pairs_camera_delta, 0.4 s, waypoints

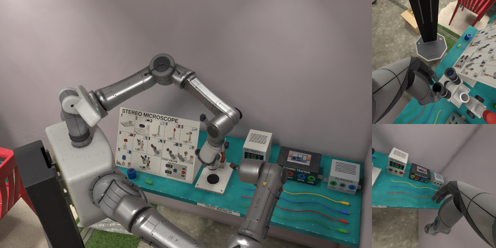R 291 252 1377, 6 78 62, 78 -43 46, 69, tips 12 8 134, 26 94 136, 7 94 135, -11 44 71. L 106 126 1584, 30 17 94, 57 -82 -3, 28, tips 15 -28 134, 26 -73 135, 7 -72 135, -11 -44 71. Base. Camera 1362, -7 -78 -62

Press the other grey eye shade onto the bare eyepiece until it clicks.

R: position x=-1 y=+0 z=+0 rotation rx=+0.2 ry=-0.1 rz=+0.0 grip=+1 thumb thumb_x=+0 thumb_y=+0 thumb_z=+0 index index_x=+0 index_y=+0 index_z=+0 middle middle_x=+0 middle_y=+1 middle_z=+0 ring ring_x=+0 ring_y=+0 ring_z=+0 | L: position x=+1 y=+0 z=+3 grip=-8 thumb thumb_x=+1 thumb_y=-7 thumb_z=-1 index index_x=-1 index_y=+5 index_z=+0 middle middle_x=+0 middle_y=+4 middle_z=+0 ring ring_x=-1 ring_y=+0 ring_z=+0 | base forward=+0 left=+0 turn_left=+0.0
